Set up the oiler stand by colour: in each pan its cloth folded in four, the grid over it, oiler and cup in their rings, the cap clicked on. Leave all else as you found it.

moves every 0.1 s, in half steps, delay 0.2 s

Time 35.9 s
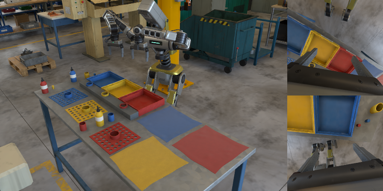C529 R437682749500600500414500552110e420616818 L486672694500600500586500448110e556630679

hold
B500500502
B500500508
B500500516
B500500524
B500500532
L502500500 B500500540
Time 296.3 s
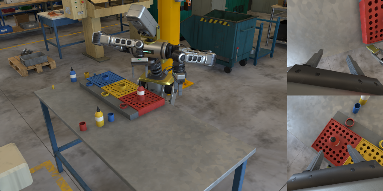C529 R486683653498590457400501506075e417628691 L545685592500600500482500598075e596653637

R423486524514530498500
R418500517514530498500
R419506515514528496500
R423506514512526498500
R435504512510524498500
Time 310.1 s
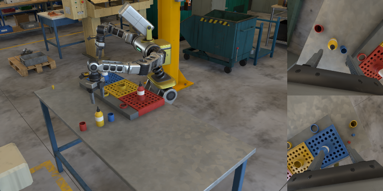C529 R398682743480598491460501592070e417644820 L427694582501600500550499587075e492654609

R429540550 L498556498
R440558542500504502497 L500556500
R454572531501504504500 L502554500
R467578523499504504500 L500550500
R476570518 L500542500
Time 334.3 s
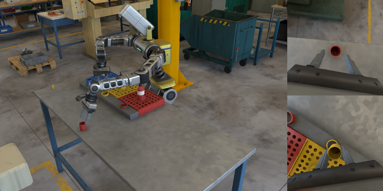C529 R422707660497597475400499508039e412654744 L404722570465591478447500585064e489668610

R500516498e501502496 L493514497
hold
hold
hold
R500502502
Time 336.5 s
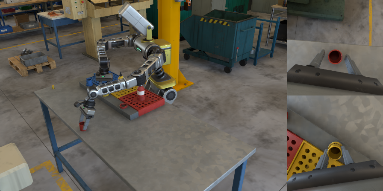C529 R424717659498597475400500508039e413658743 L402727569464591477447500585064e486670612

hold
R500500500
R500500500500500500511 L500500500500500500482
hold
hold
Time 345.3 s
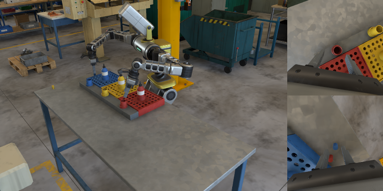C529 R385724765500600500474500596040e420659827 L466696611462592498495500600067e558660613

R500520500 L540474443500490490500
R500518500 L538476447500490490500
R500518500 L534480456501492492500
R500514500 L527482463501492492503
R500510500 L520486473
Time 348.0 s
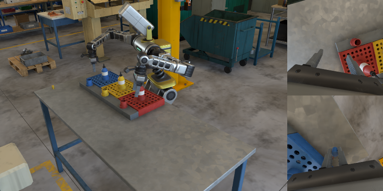C529 R385716764500600499472500596017e420656828 L481685590475597495482500598075e559660614

R507414491500492500500
R513420482500492500500
R523426468500492500500
R533440450502494500500
R539456439502494500500
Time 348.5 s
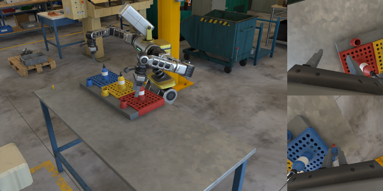C529 R389693760499600499465501594017e419649825 L481685591475597495482500598075e559660614

R544468434500492498500
R548472432498492498500e481468454
R550478431500494500500
R550484431500494500500
R550490433
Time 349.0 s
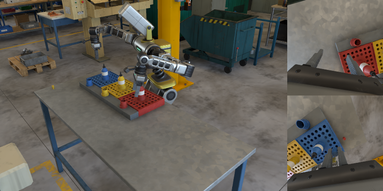C529 R401684742499600500459500591017e413641812 L481685591475597495482500598075e559660614

R549498440
R543508449
R532514461
R519520477
R509522491e499500492
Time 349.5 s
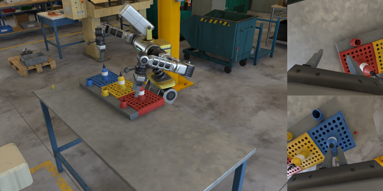C529 R413684727500600500457500590017e409638799 L481685590475597495482500598075e559660614

R504514497
hold
hold
hold
R498504498
R498508498
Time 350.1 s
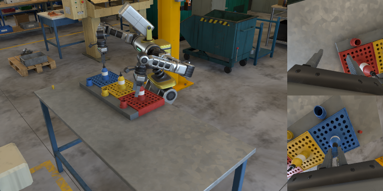C529 R415687726500600500457500590017e409638798 L481685590475597495482500598075e559660614

R500512500
R500512500
R500514500
R500514500
R500512500
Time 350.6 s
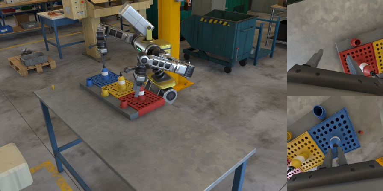C529 R414690726500600499457500590017e409639798 L481685590475597495482500598075e559660614

R500512500
R500510500
R500510500
R500510500
R500510500
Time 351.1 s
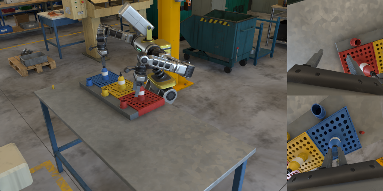C529 R414693726500600500457500590017e408641798 L481685590475597495482500598075e559660614

R500510500
R500512500
R500514500
R500516500
hold
hold
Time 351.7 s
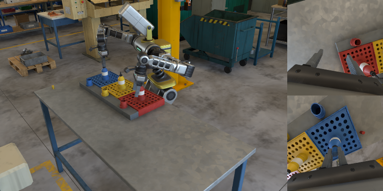C529 R415694726499600499458500591017e408641798 L482685591474597495482500598075e559660614

R498510500
R498504500
R500500500
R500494500
R500492500
R500490498
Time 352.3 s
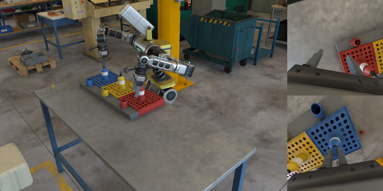C529 R414693726500600500457500590017e408641798 L481685590475597495482500598075e559660614

hold
hold
hold
R500502502
R500506502
R500508500
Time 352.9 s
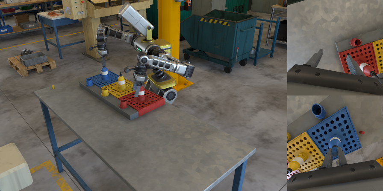C529 R414692726500600500457500590017e408641798 L481685590475597495482500598075e559660614

R500506500
hold
R500502500
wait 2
R500502500500500500510
R500502500500500500509
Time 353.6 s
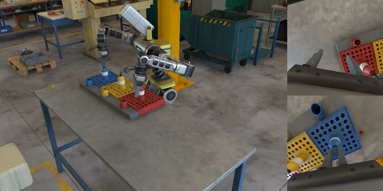C529 R415694726500600499457500590017e408641798 L481685590475597495482500598075e559660614

hold
hold
R500498500500500500511
hold
hold
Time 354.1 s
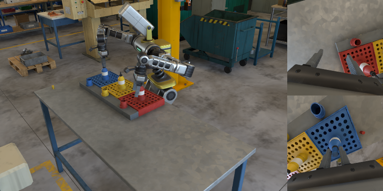C529 R415694726500600500457500590026e408641798 L481685590475597495482500598075e559660614

hold
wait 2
R500488500
R500474500
R500460502
R497452509
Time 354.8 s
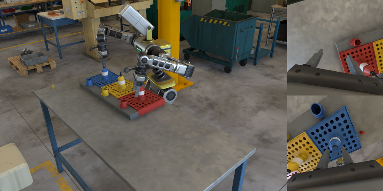C529 R414692726500600499457500590037e408640798 L481685590475597495482500598075e559660614

R488458526500506500500e512484524
R479474544500516500500e517490542
R474490555500526500500
R473502559500532500500
R471506559500534500500
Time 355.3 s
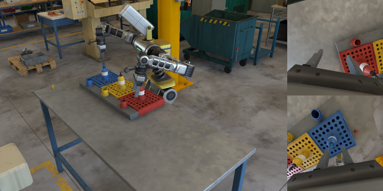C529 R411682733500600499465501594037e412638806 L481685591475597495482500598075e559660614

R471506561502536500500
R473508561502536500500
R473512557500534500500
R478526550500534500500
R482542539500536500500
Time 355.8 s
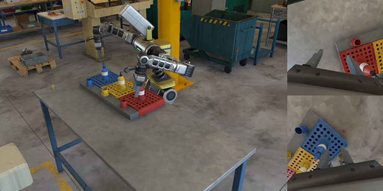C529 R403684749500600499497501600037e418643820 L481685590474597495482500598075e559660614

R486554527500536500500e514518524
R493562517500534500500
R496564513500528500500
R494564513500522500500
R494564513
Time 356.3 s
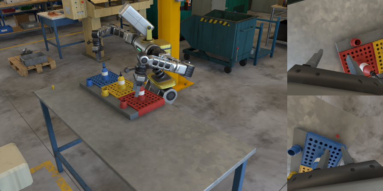C529 R400697758500600499530501595037e421649827 L481685590475597495482500598075e559660614

R496566513
R497566509500500500500
R497564507
R497562505e498510498
R498558502
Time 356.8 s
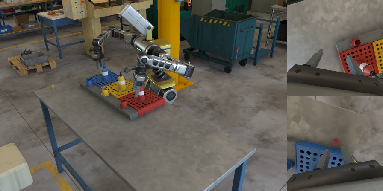C529 R398716761500600499537500593037e422655829 L481685591475597495482500598075e559660614

R500550500
R502542500
R500530500
R500522500
hold
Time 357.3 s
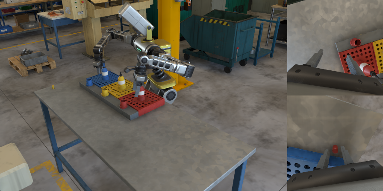C529 R398730761500600499537500593037e420658828 L481685591475597495482500598075e559660614

hold
R500500500
hold
R500500500500500500487
hold
hold
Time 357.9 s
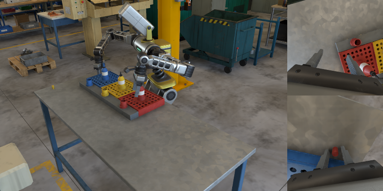C529 R398732761500600499537501593037e420659828 L481685590475597495482500598075e559660614

hold
R500500500500500500486
hold
hold
hold
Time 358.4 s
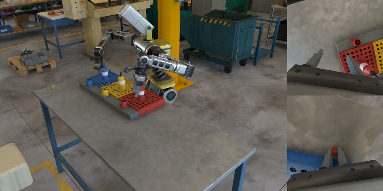C529 R398732761500600499537501593016e420659828 L481685590475597495482500598075e559660614

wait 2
R500482500
R500462500
R500442500
R500428500
R501418496
R503412493
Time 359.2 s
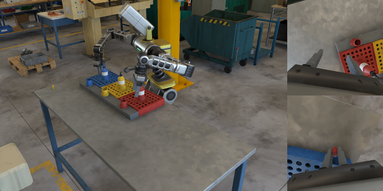C529 R398722761500600499537501593016e422656829 L481685590475597495482500598075e559660614

R506410487e496466490
R509412480
R512416476
R514424475
R513434478
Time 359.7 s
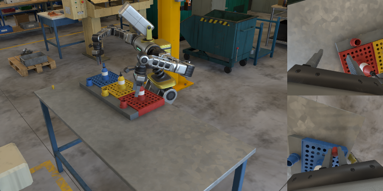C529 R400698758500600499537501593016e421648826 L481685590475597495482500598075e559660614

R509446480
R506460485
R505474491
R503486495
hold
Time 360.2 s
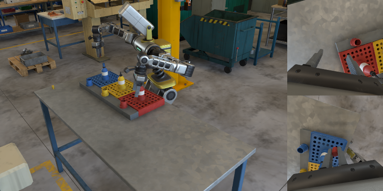C529 R403683752500600499537501593016e418642822 L481685590475597495482500598075e559660614

hold
hold
B500500503
B500500512
B500500525
R500500498 L502500500 B500500538
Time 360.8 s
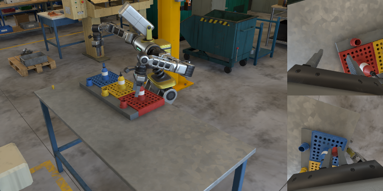C529 R403681751500600499536501593016e417642820 L482685590475597495481500598075e561660614

B500500549
R500500498 L502500500e501508496 B500500558
Re502494498 L502500500 B500500566
R502500498 L502500500 B500500571
B500500574
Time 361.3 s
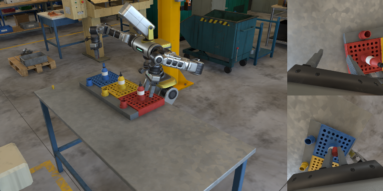C529 R401682732500600499519501598016e402641800 L508685588476597491464500593075e583661627

B500500574
B500500572
B500500567
B500500561
B500500552
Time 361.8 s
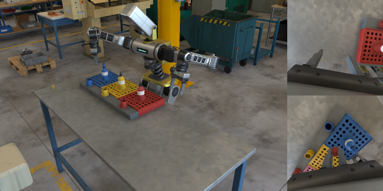C529 R406682702500600500491500600016e388641768 L549685593479597484440500580075e609661651

B500500542
B500500530
R498500502 L498500500 B500500517
L496500499
hold
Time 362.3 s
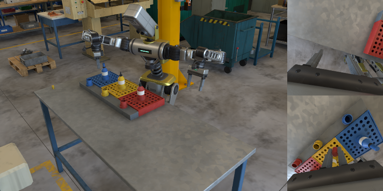C529 R413682685500600500475500597016e385641750 L571685601482597481428500569075e620661666

hold
hold
R515500492
R531500481
R550498470
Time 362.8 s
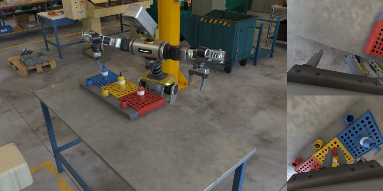C529 R413682685500600499475501597016e385641749 L571685601482597481427500569075e620660665

R561498462
R570498457500502500500
R574498454e525472429
R576498454500504498500e532472430
R578498453e535476430
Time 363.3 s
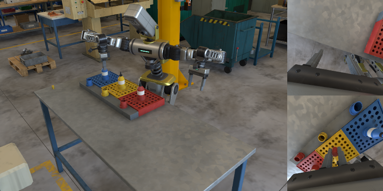C529 R429681675500600500476500597016e389635732 L571685601482597481427500569075e620660665

R578498453498502500500
R578500453498502500500
R576500454500504500500
R576500454
R578502455498502498500
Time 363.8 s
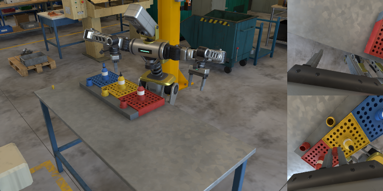C529 R450681662500600500478500598016e401630712 L571685601482597481427500569075e620660665

R578502455498502498500e562490444
R576500454498504500500e569490447
R576500454e571494448
R574502456e569500453
R568504459500500498500e566504459
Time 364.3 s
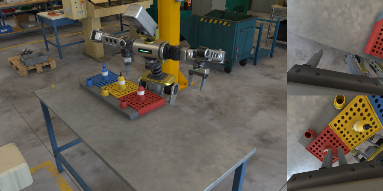C529 R472681650500600500481500598016e419628696 L571685601482597481427500569075e620661665

R557510465
R544518473
R526522484
R511522492
R502514498
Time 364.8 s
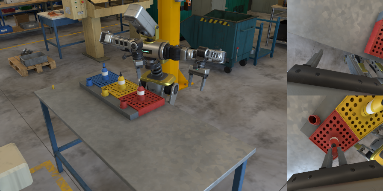C529 R487684641500600500482500598016e433630688 L571685601482597481427500569075e620661665

hold
R500500500
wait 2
R500504500
R500510500
R500514500
